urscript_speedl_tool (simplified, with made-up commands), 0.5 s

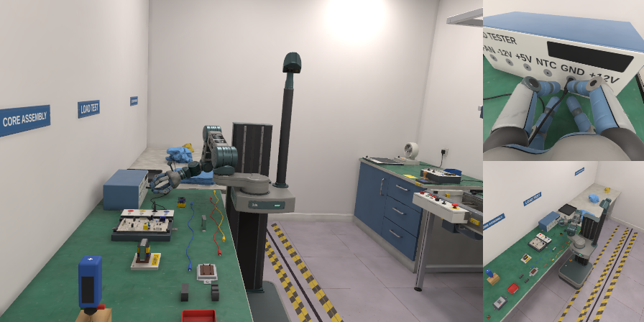R -463 558 1973, -82 39 -43, -9 64 76, 23, tips 0 -21 157, 22 0 158, 0 21 158, -22 0 158. Base. Camera 607, 1 18 98, 100 -6 0

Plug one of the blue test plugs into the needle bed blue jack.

speedl(in_tool([-0.037, 0.001, -0.137, 0.00, 0.00, 0.00]), a=5)
rq_move(218)
set_thumb([0.000, 0.000, 0.000])
set_index([0.000, 0.000, 0.000])
set_middle([0.000, 0.000, 0.000])
set_ring([0.000, 0.000, 0.000])
set_base([0.000, 0.000, 0.000])
